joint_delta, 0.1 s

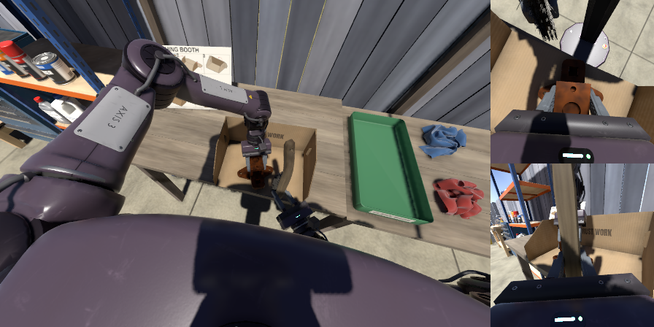R joints 16 54 -101 109 60 13 -145, 352 -70 103, 79 61 0, 61 -79 0, 29. L joints 94 6 -130 71 -54 41 -2, 454 28 70, -40 -14 -91, -32 95 0, 56. Torso joints 824. Base. Camera 123 12 678, 49 10 -87, 19 -98 0

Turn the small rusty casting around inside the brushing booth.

R499500499500501502499471 L499445491443416525311490 B500500500
